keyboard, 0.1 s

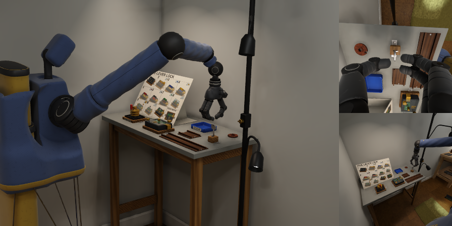R 239 673 2498, 0 100 1, -80 1 -59, 20, tips 0 -22 159, 15 21 160, -15 21 160. Base. Camera 1658, 0 25 97, 100 -1 0

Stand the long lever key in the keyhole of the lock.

> a1 x1
